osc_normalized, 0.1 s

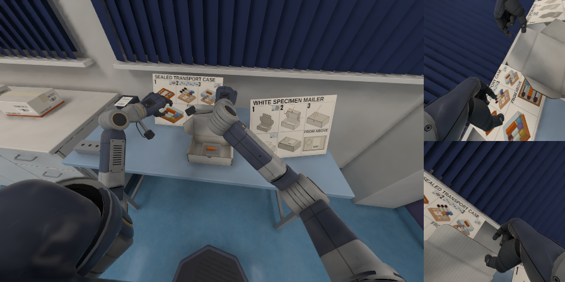R 621 163 273, 63 14 -76, 75 15 64, 23, tips 15 20 124, 15 73 125, 6 43 74, -10 40 66, -21 39 60. L 560 403 230, 69 15 -71, -69 45 -57, 23, tips 15 -20 124, 15 -74 126, 6 -43 74, -10 -41 66, -21 -39 60. Base. Head 19 46. Camera 109 28 598, 65 23 -73, 33 -94 0

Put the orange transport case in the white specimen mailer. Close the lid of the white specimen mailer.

[0.001, 0.003, -0.021, 0.000, 0.000, 0.000, 0.54, 0.001, 0.012, 0.002, 0.000, -0.009, 0.000, 0.000, 0.000, 0.000, 0.000, 0.000, 0.000, 0.000, 0.000, 0.000, 0.000, 0.000, 0.000, 0.000, 0.000, 0.000, 0.53, 0.000, 0.000, 0.000, 0.000, 0.000, 0.000, 0.000, 0.000, 0.000, 0.000, 0.000, 0.000, 0.000, 0.000, 0.000, 0.000, 0.000, 0.000, 0.000, 0.000]
